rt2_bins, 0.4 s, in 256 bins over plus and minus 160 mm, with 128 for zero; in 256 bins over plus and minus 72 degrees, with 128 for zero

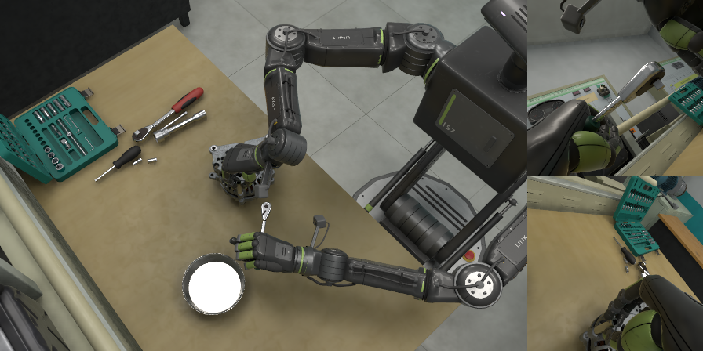R 547 -285 898, 2 0 -100, 50 -87 1, 7, tips 15 37 124, 24 59 126, 6 58 125, -10 41 66, -21 39 59. L 664 -165 905, 63 -63 -46, -30 35 -89, 0, tips 24 -67 106, 21 -45 62, 6 -40 64, -10 -39 62, -18 -34 50. Camera 855 181 1968, -30 -37 -88, -76 65 -1

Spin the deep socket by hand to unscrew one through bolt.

0 128 128 128 127 128 170 255 128 131 128 127 127 127 128 127 127 128 128 125 128 128 125 128 128 128 128 128 128 255 128 128 128 128 128 128 128 128 128 128 128 128 128 128 128
